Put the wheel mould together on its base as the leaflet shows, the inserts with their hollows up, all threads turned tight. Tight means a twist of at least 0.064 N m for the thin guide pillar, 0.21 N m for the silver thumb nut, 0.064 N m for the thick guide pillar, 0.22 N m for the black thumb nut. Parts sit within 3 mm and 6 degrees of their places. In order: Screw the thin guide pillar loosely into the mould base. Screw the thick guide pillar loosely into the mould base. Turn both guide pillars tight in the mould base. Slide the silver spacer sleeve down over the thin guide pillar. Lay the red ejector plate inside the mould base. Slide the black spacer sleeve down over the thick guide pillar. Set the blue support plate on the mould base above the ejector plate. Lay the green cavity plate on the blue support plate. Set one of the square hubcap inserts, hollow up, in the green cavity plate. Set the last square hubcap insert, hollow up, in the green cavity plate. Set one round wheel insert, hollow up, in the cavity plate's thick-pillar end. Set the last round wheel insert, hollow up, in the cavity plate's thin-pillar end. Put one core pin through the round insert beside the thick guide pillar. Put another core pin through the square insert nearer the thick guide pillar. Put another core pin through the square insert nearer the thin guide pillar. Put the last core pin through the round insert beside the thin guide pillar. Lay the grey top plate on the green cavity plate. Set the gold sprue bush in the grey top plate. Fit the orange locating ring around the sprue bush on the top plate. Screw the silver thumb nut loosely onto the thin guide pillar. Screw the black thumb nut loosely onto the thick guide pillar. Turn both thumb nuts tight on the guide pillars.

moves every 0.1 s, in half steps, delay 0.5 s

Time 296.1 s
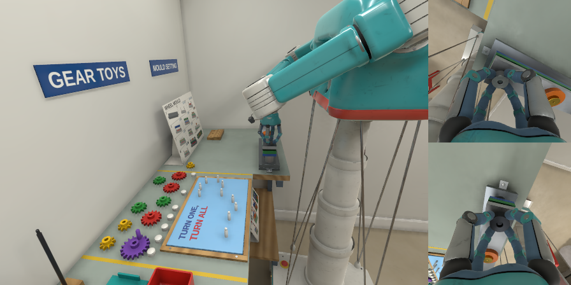C522 R563589526500600499570500429027t500480623i521500623m500520623r480500623e613509573 L554589465501600500416501555022t500518623i517500623m500483623r482500624e531528396

R502496499500616500500t500514493i480500490m500478489r521500489 L502496501502608501500
R501498498500616500500i482500490m500479489 L502496501500608500500e498484508
R501496498500616500500i480500490m500478489 L502496501500608500500
R502496499500616500500i481500491m500479490r520500490 L502496501502608501500
R501498498500616500500t500516492i479500489m500477488r523500488 L502496501502610501500
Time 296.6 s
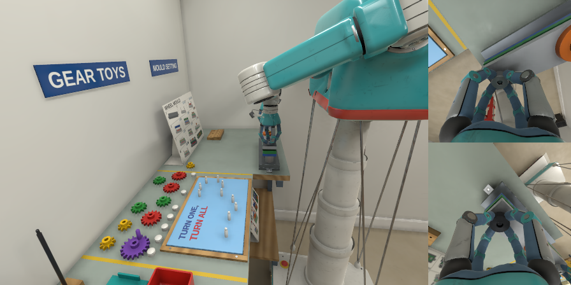C522 R563589527500600499472499404026t500480623i520500622m500520623r481500623e616514572 L554590465501600500500500600020t500517623i516500623m500484622r483500623e528520399

R501496498500616500500t500517491i478500487m500475486r524500486 L502496499500610500500
R501496498500616500500i476500486m500474485r526500485 L502496501500608500500
R501496498498616499500t500519489i474500484m500472483r528500483 L502496501502608501500
R501496498498614499500 L502496499502608501500
R501496498500616500500 L502496499502608501500
